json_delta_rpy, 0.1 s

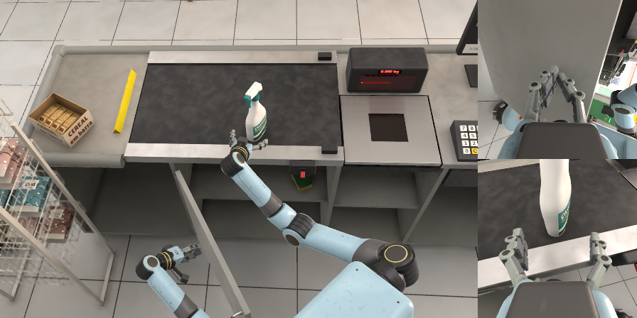R 770 -272 913, 47 -72 -50, -84 -55 0, 104. L 641 119 710, -2 -81 -58, -13 -57 81, 0. Camera -35 362 2305, 45 -32 -83, -66 -75 -7

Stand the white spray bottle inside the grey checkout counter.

{"right": {"position": {"x": 10.2, "y": -14.9, "z": -4.1}, "rotation": {"roll": 0.0, "pitch": 0.0, "yaw": 0.6}}}
